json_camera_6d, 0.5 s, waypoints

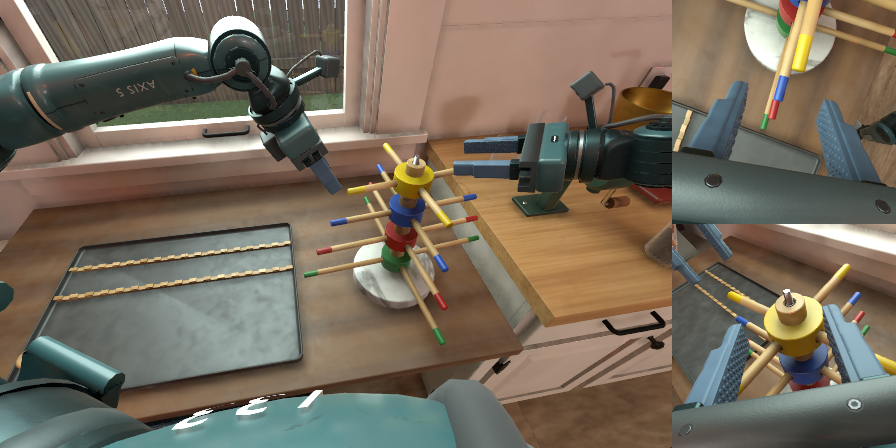R 201 -102 472, -83 -11 55, 49 -62 61, 56. L -15 -80 496, 43 51 74, 34 67 -66, 53. Base. Head 21 45. Camera 619, 0 -71 -71
{"right": {"position": [0.201, -0.102, 0.472], "rotation": [-0.279, -0.776, -0.565, 0.490, -0.621, 0.612], "gripper": 0.056}, "left": {"position": [-0.015, -0.080, 0.496], "rotation": [0.836, -0.536, -0.119, 0.335, 0.670, -0.662], "gripper": 0.053}, "base": [0.000, 0.000, 0.000], "head": [0.364, 0.786]}

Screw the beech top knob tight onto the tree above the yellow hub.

{"right": {"position": [0.235, -0.095, 0.440], "rotation": [-0.056, -0.730, -0.682, 0.533, -0.599, 0.598], "gripper": 0.056}, "left": {"position": [-0.148, -0.024, 0.506], "rotation": [0.862, -0.506, 0.003, 0.382, 0.646, -0.661], "gripper": 0.064}, "base": [0.000, 0.000, 0.000], "head": [0.361, 0.785]}
